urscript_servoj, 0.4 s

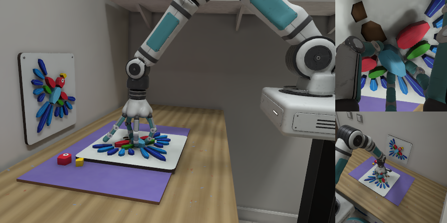R joints 1 40 104 0 36 -141, 589 -11 42, 0 0 -100, -77 64 0, 53, tips 0 -34 147, 106 -35 135, 20 28 147, -21 28 147, -106 -34 135. Torso joints 689. Base. Camera 335 817 350, 17 -96 -23, -98 -18 5
servoj([0.0210, 0.7061, 1.8092, -0.0028, 0.6252, -2.4661])
rq_move(170)
set_thumb([0.000, -0.034, 0.147])
set_index([0.106, -0.035, 0.135])
set_middle([0.020, 0.028, 0.147])
set_ring([-0.021, 0.028, 0.147])
set_little([-0.106, -0.034, 0.135])
set_torso([0.689])
set_base([0.000, 0.000, 0.0000])

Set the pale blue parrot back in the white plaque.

servoj([0.0207, 0.7085, 1.8087, -0.0028, 0.6237, -2.4658])
rq_move(166)
set_thumb([0.000, -0.035, 0.147])
set_index([0.107, -0.034, 0.135])
set_middle([0.021, 0.028, 0.147])
set_ring([-0.021, 0.029, 0.147])
set_little([-0.107, -0.034, 0.135])
set_base([0.000, 0.000, -0.0001])
